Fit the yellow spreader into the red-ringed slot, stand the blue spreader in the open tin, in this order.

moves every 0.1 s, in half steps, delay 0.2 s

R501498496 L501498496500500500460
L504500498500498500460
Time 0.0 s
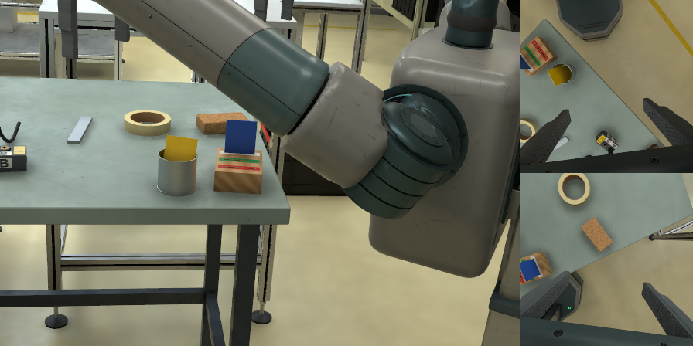C524 R517596668500600500544500590128e601522652 L442586559500600500456500410128e455532476

L506504503500494500460
L513510509500484503488
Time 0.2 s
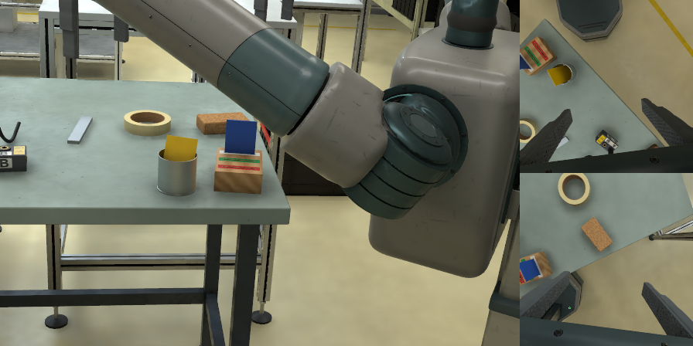C524 R517596668500600500544500590128e601522652 L443586559500600500457500410082e455532476

L518518516499474504500
L525524523497466506500
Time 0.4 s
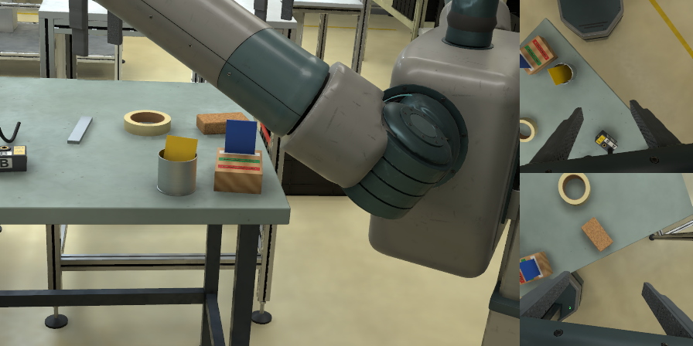C524 R517596668500600500544500590128e601522652 L444587560500600500462499408080e455532476

R501496499 L529530527497458506500
L531532529497454506500
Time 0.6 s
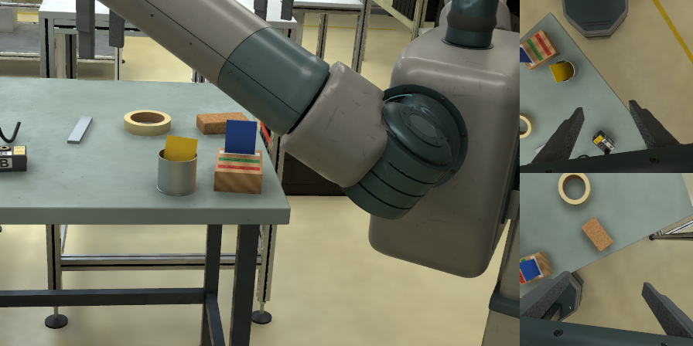C524 R517596668500600500543500590128e601522652 L446589563498600498472498404080e456531478

L532532530497454506500
L531530529497454506500
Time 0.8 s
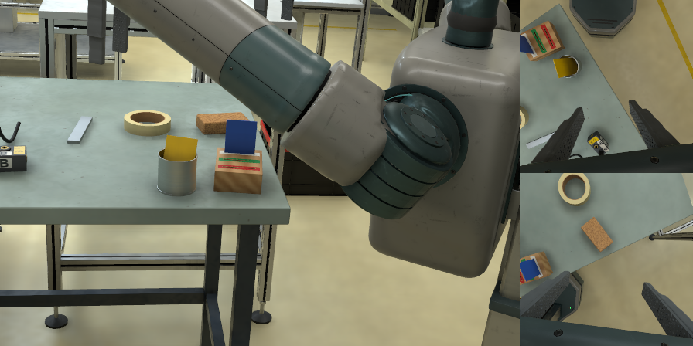C524 R517596669500600500544500590128e601522652 L448592565497600497482497402080e457531482

L531530529499454504500e517494543
L529528527499452504500
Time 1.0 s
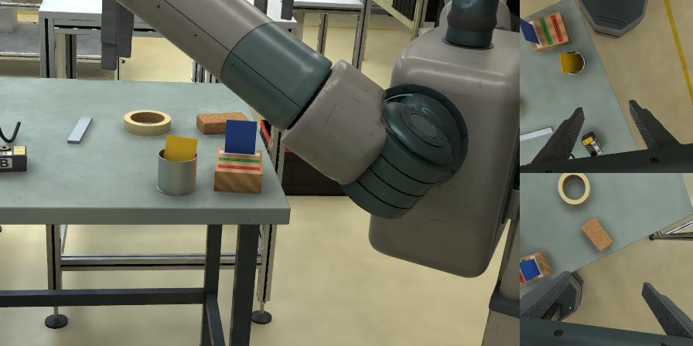C524 R517596668500600500543500590128e600522652 L451595568495600495500495400080e458531485

L529528524497452506500
L531528526497454506500
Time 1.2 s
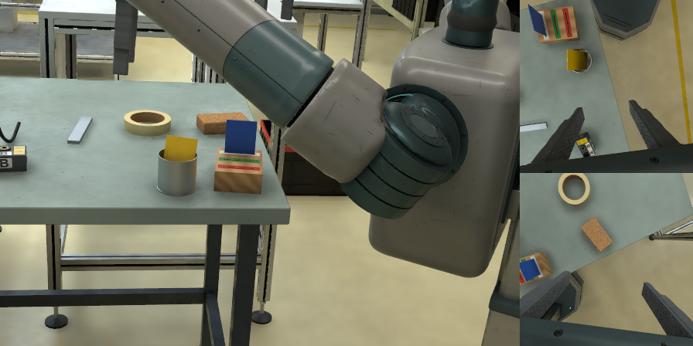C524 R517595668500600500543500590128e600522652 L453598571495600494514495401080e460530489

L531528526499454507500
L529528527499454507500
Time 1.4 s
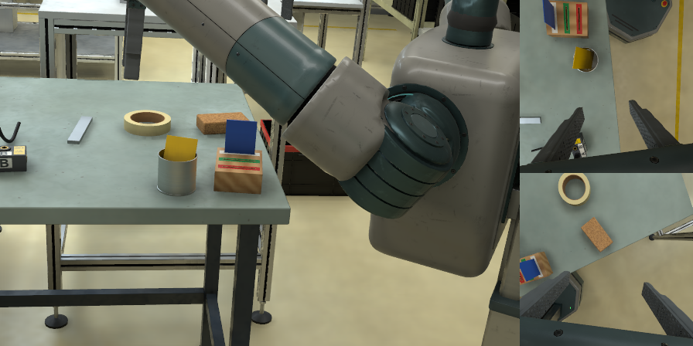C524 R517596668500600500544500590128e600522652 L455600573494600492525494403080e462529492

L528528526497452506500
L529528524497454506500
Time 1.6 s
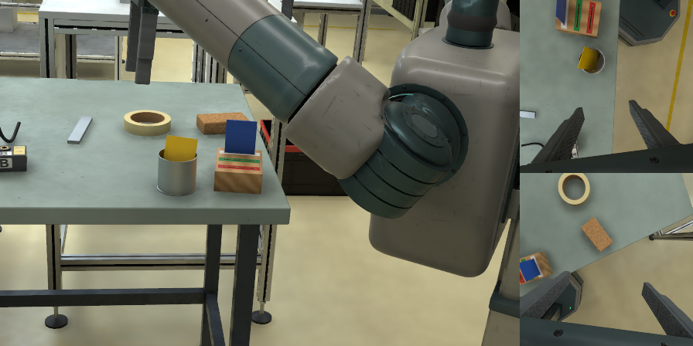C524 R517596669500600500544500590128e600522652 L458603575493599491538494408080e464529496

L529528524497454506500e527502550
L531528526497454506500
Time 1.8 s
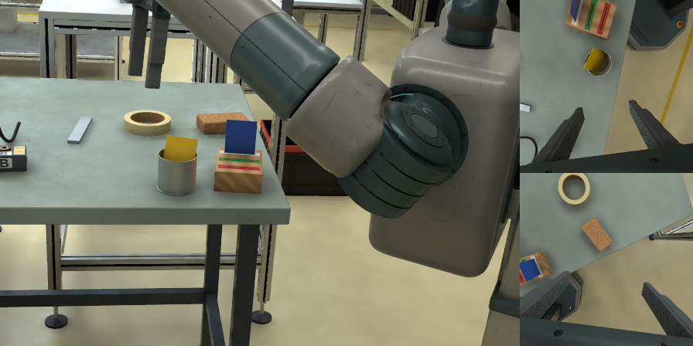C524 R517596668500600500544500590128e600522652 L461606578493599488554494416080e466529500

L529528527497452506500
L532528527497454506500
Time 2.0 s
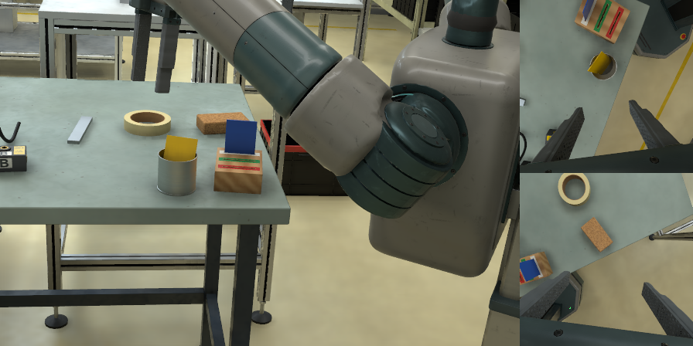C524 R517596668500600500544500590128e600522652 L463608581493599486566494425080e468529504

L531530526499454507500
L532530527499454507500
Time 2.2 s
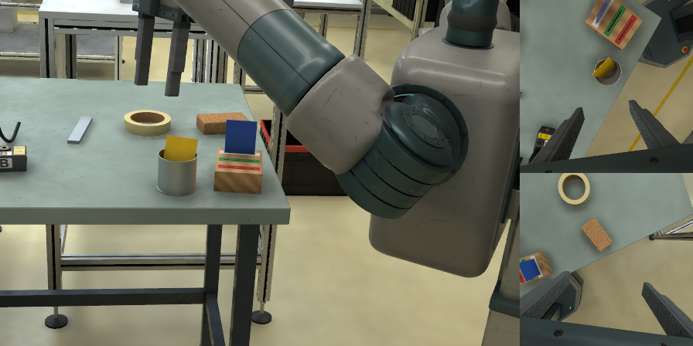C524 R517595668500600500543500590128e600522652 L465611583493599484574495433080e471530509

L532532527499452507500
L534534528497454506500
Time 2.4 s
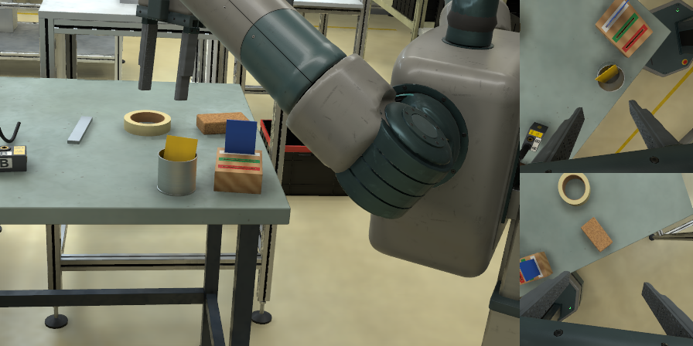C524 R517595668500600500544500590128e600522652 L469614586493598483585496447080e473531513

L534538528499454504500
L532548524499456504500
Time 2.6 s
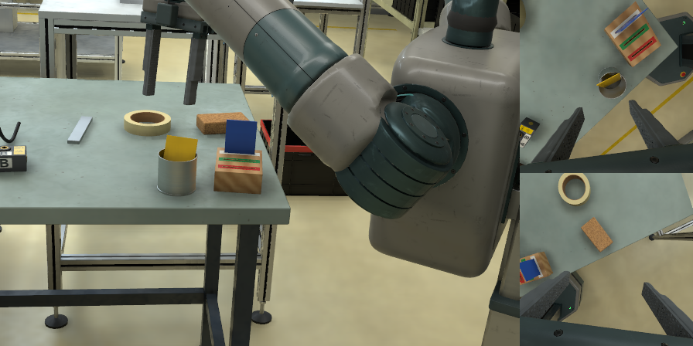C524 R517595668500600500544500590128e600522652 L471616588494598481590497456080e475532517

L530560520499460504500e521530544
R501498496 L522560509499470504500
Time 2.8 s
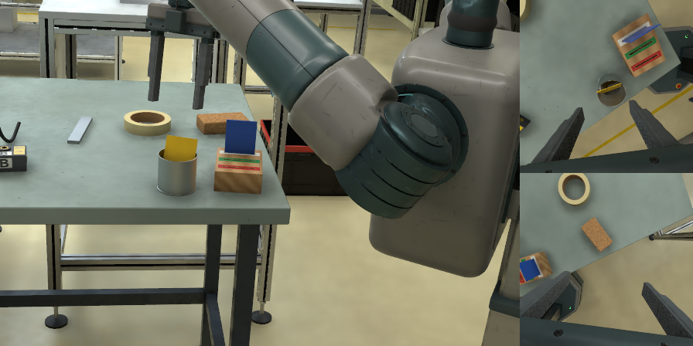C524 R517596669500600500544500590128e600522652 L474620591496598480595498469080e477534521

L513552501
L505534494
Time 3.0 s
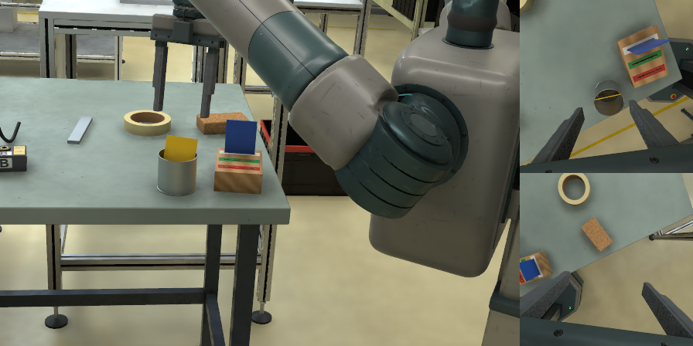C524 R517596668500600500543500590128e600522652 L476626592497598479598499479080e479536524

hold
hold
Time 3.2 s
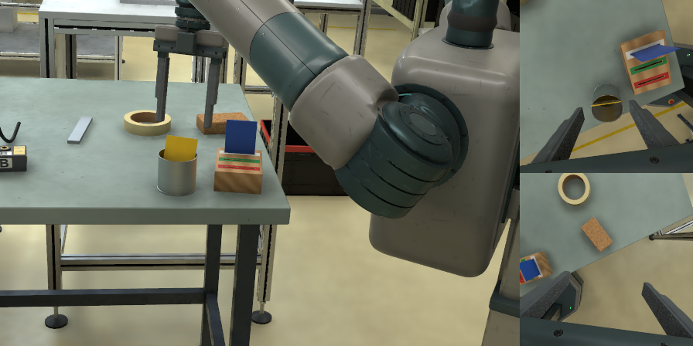C524 R517596668500600500544500590128e600522652 L476630592497598478598499482080e478538525

hold
hold
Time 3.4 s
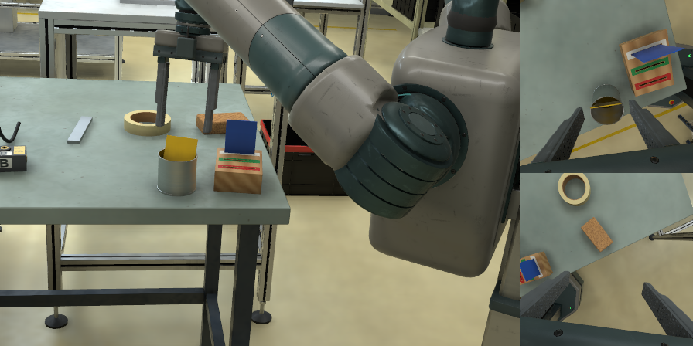C524 R517596668500600500543500590128e600522652 L476631592497598479598500482080e478538525

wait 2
L501496496
L503496494
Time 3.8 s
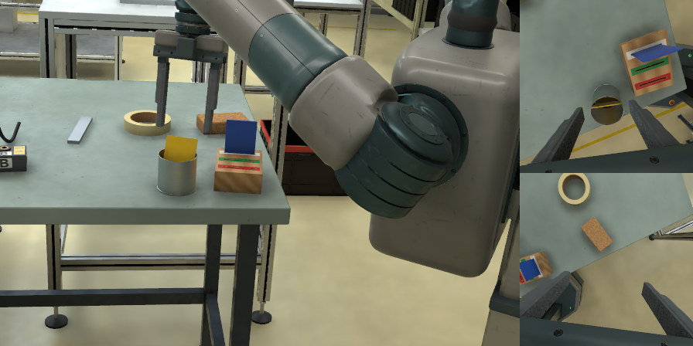C524 R517596668500600500544500590128e600522652 L476631592497598479598499482080e478538525

hold
hold
hold
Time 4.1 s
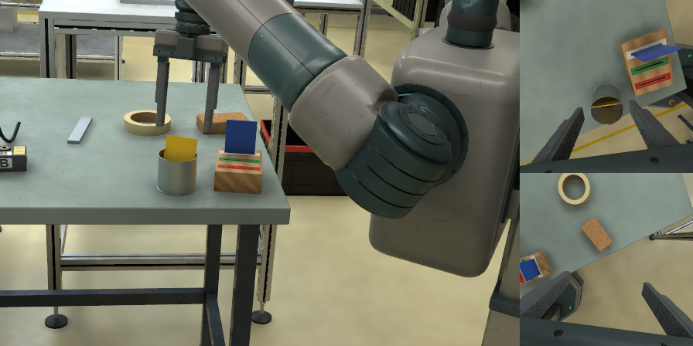C524 R517596668500600500544500590128e600522652 L476630592497598479598500482080e478538525

L500506494
L498518493
L498532490
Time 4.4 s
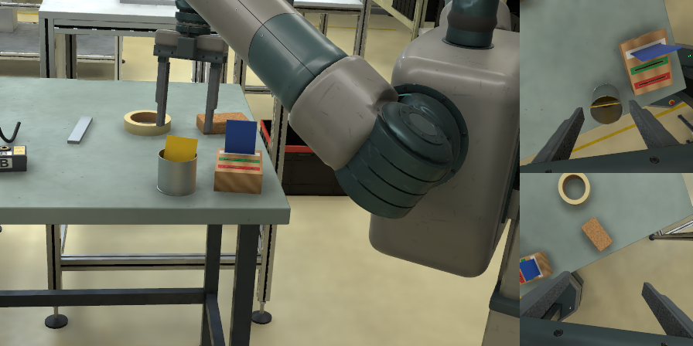C524 R517596668500600500543500590128e600522652 L476630592497598479598500482080e478538525

L498540490e482534502
L498538490501498501500e479536499
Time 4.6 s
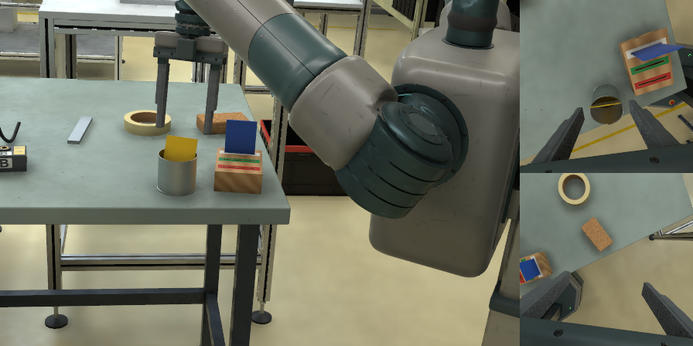C524 R517596668500600500543500590128e600522652 L476632591497598479598499482080e477539525

L497532492e477536498
L500518494
